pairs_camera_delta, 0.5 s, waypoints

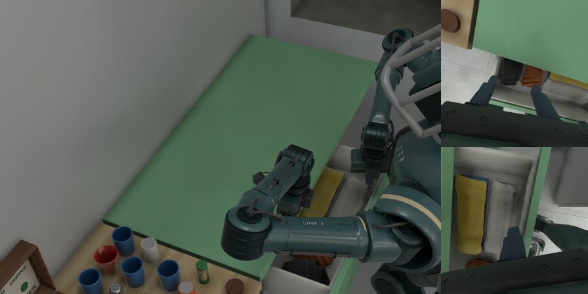R 407 89 1879, 10 55 83, 99 -1 -12, 0. L 173 178 1684, 1 71 71, 39 -65 65, 64. Base. Camera 2174, -8 -72 -68

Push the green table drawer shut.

R: position x=+1 y=+1 z=-1 rotation rx=+0.3 ry=+0.8 rz=+0.4 grip=+1 | L: position x=-3 y=+2 z=-2 rotation rx=-0.1 ry=-0.4 rz=-0.3 | base forward=+0 left=+0 turn_left=+0.0
